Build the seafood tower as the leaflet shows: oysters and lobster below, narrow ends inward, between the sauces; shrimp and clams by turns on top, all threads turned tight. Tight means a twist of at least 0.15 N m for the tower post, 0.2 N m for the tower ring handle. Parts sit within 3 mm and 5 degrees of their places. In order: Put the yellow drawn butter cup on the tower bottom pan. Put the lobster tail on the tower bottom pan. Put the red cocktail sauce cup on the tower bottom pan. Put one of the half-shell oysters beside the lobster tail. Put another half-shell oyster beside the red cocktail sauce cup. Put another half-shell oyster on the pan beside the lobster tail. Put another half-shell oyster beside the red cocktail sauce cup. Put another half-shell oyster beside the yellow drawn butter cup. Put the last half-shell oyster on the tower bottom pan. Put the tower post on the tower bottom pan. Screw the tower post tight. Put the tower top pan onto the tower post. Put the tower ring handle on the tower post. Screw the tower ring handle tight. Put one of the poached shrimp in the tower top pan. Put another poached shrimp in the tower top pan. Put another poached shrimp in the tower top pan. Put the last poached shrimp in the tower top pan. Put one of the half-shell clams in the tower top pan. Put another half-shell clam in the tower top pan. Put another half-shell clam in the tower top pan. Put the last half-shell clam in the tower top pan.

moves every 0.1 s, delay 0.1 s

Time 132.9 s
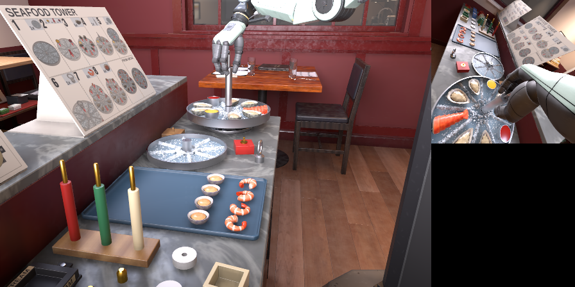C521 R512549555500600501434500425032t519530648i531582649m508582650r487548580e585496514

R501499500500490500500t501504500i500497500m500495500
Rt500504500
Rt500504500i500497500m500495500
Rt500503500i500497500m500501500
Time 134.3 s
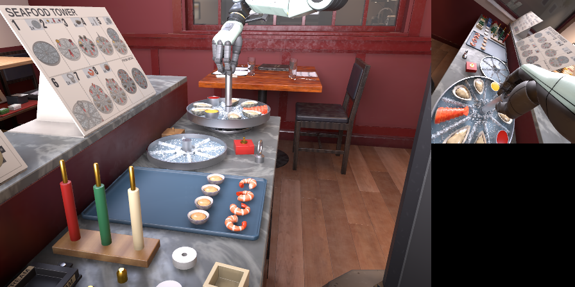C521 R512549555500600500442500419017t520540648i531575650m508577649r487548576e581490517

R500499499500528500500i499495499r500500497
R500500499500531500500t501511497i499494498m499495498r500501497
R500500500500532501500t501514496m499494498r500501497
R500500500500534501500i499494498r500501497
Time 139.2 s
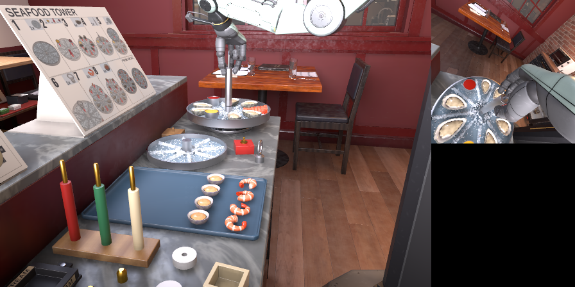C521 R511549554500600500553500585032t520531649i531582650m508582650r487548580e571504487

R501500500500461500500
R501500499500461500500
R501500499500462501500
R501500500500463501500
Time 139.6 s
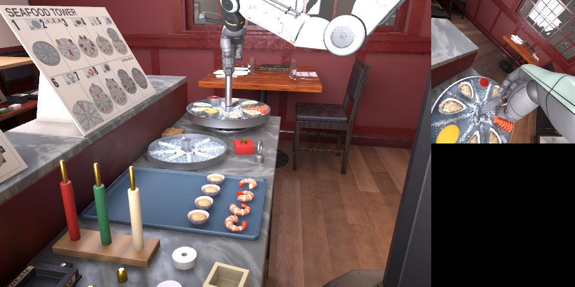C521 R511549554501600500498500600032t520531649i531582650m508582650r487548580e585516482

R501500500500464500500
R501501500500464500500
R501501501499465501500
R501500501499465501500
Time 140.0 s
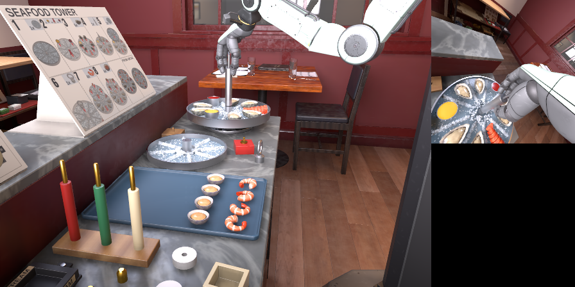C521 R511549554501600501445500584032t520531649i531582650m508582650r487548580e595522482

R501500501499465500500
R501501501499466500500
R500501501499465500500
R500500501499464500500
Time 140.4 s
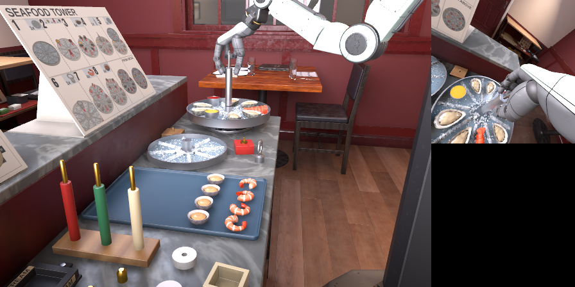C521 R512550554501600501410500545032t520531649i531582650m508582650r487548580e599521488

R500500501499464500500
R501500501499463500500
R501500500498462500500
R500499501498462500500
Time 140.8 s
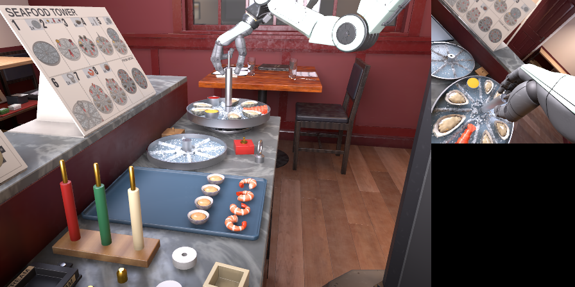C521 R512550555500600502401500490032t520531649i531582650m508582650r487548580e596516498

R500499501499465500500
R500499501499467500500
R500500500499468499500
R500499500500471499500
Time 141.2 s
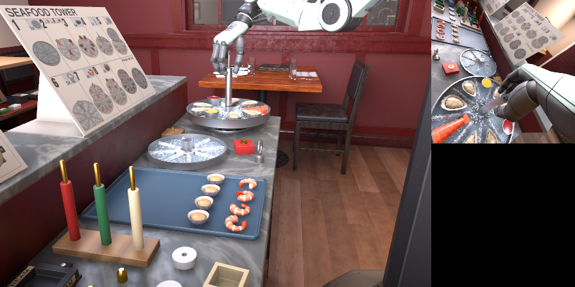C521 R512550555500600500420500440032t519531649i531582650m508582650r487548580e589503510

R500499500500474500500
R500499500500481500500t500504500i500497500m500496500
R500499500500491500500t500505500i500495500m500495500
Rt500505500m500495500
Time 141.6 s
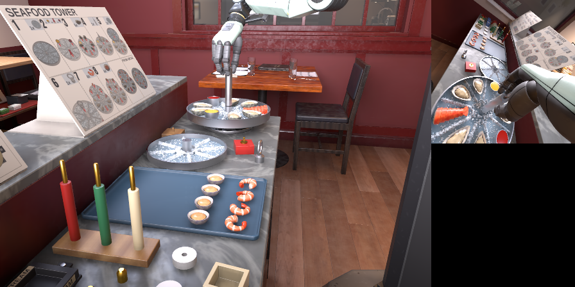C521 R512550555500600500444500417028t520533649i531580650m508580650r487548580e581489518

Rt500504500i500495500m500495500
Rt500504500i500495500m500495500
Rt500504500i500495500m501500500
Rt499500500i499499500m500499499
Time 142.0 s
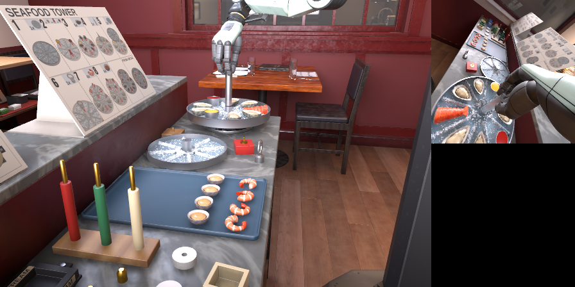C521 R512549555500600500445500417019t520537649i531575650m508576651r487548580e580488518

Rt500505498i499498499m500496498r500500499
Rt501509497i499496498m500493498r500500496
Rt501509497i499495498m500494498
R500500500500506500500r500500496
R501500500500516500500r500500497
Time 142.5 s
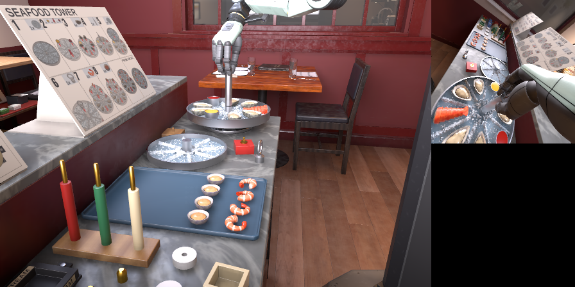C521 R512549555500600500443500417017t520539648i531574650m508575650r487548576e580488518

R501499500500523500500t501509498r500500497
R501499500500528500500t501510498i499495499m500494498r500501497
R501500500500531500500t501512497i499494499m499493498r500501497
R500500499500532500500i499493498m499492497r500501497
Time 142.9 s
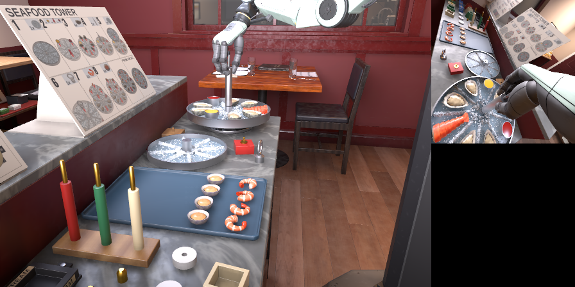C521 R512549555500600500417500444017t520539648i531574650m508575650r487549572e587500512

R500500499500535500500r500501497
R500500499501537500500
R500500499501538500500t501512496m500493497r500501498
R500500499500537500500
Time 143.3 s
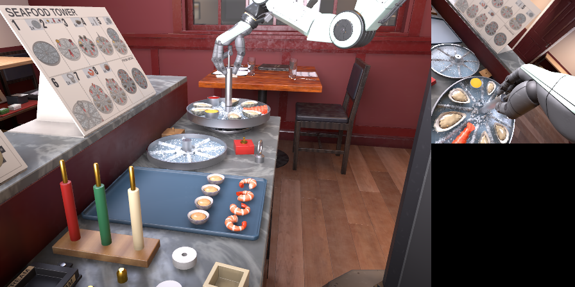C521 R512549555501600500400501494016t520539648i531574650m508575650r487550569e595513500

R500500500500536501500
R500500500501536500500
R500500499501536500500
R500500499500535500500
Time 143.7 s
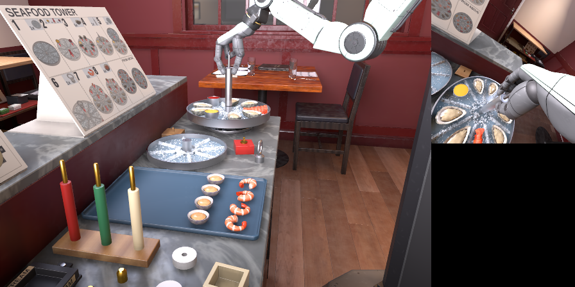C521 R512550554500600500412500548016t520539648i531574650m508574650r487551568e599521489

R500500500500534500500
R499500500500535500500
R499500500500535499500
R499500500500535499500
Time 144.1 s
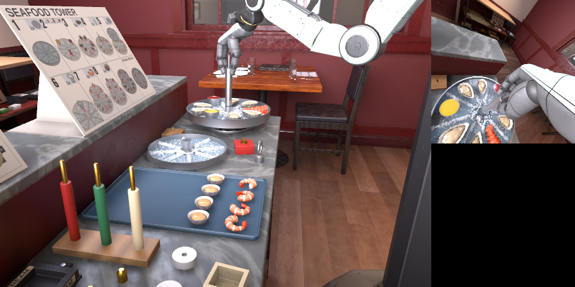C521 R511550554499600500449500586016t520539648i531573650m508574650r487551568e597522483

R499500500501536499500
R500500500501537500500
R500500500500538500500
R499500501500539499500
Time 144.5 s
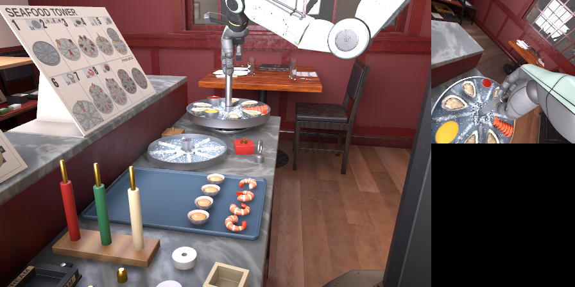C521 R511550554499600500503500600016t520539648i531573650m508574650r487551568e588518482

R499500501500540499500
R500500500500536500500
R500500501500532500500
R500499501500530500500
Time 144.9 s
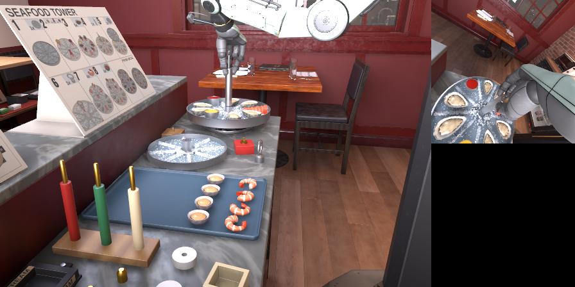C521 R511550554500600501556500583016t519539648i531573650m508574649r487551568e574507486

R500500501500528500500
R500500501499526500500
R500499501499523500500t502510498i499496499m500495499r500501500
R500499500500514500500t501504499i500498499m500498499
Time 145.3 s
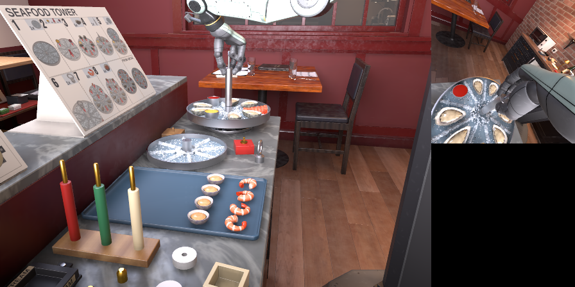C521 R511550555500600500585500553016t519538648i531573650m508574649r487551568e563493492

Rt500499500i500501500m500500499r500499500
R500500500m500501500r500499500
Ri500501500m500501500
Rt500499500i500501500m500501500
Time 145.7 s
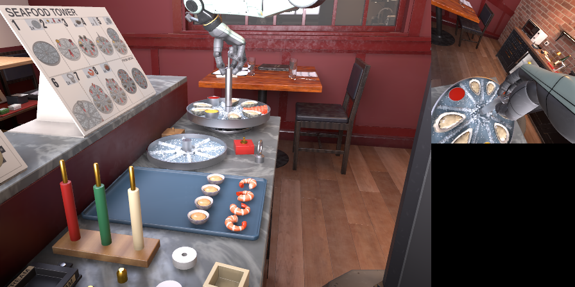C521 R511550555500600501589500546019t519537648i531574650m508576650r487551568e560487495

Rt500498500i500503500m500503500
Rt500494500i500506500m500506500r500499503
Rt501495500r500499506
Ri500504500r500498509
R500500500500499500500r500499507
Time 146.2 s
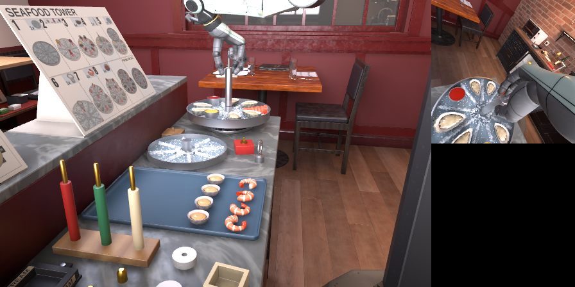C521 R511550555500600501589500546030t519531648i531580650m508582650r487549572e560487495

R500500500500491500500r500499505
R500500499500482500500r500500503
R501500498500475500500
R501499499500471500500
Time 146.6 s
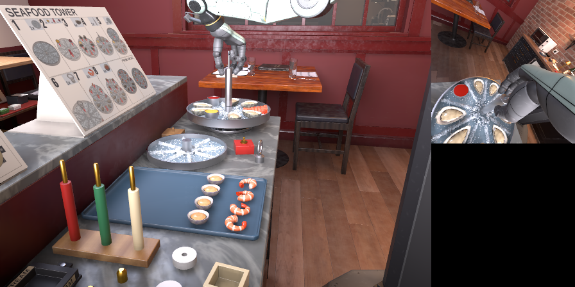C521 R510550555500600500579500562032t520531648i531581650m508582650r487548579e563493492

R501500499500469500500
R501500499500467500500
R501501500500464500500
R501501500500461500500
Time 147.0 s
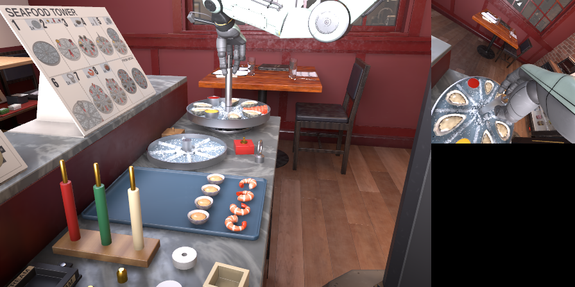C521 R511549554500600500540500592032t520531648i531581650m508582650r487548579e575508485

R501500499501461500500
R501500499501462501500
R501500500500463501500
R501500501499464500500
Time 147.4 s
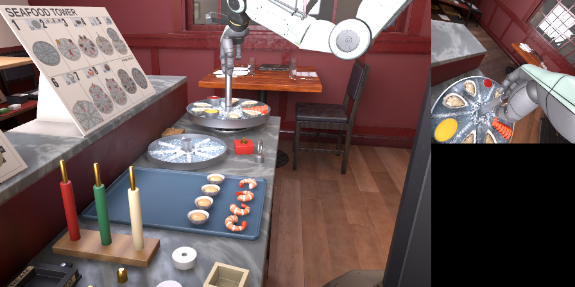C521 R511550554500600501482499598032t520531648i531581650m508582650r487548579e588518482

R501501501499465500500
R501501500500465501500
R501500500500465501500
R501500501499465500500
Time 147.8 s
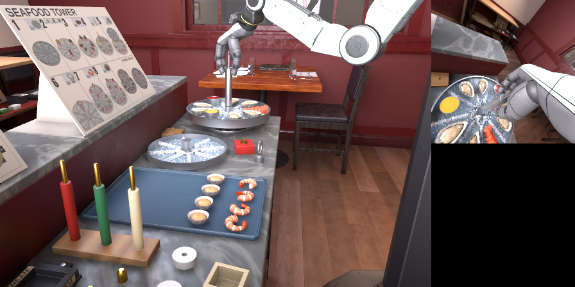C521 R512550554501600501434499575032t520531648i531581650m508582650r487548579e597522483

R500501501499465500500
R500501501499465500500
R500500501498465500500
R500500501498464500500
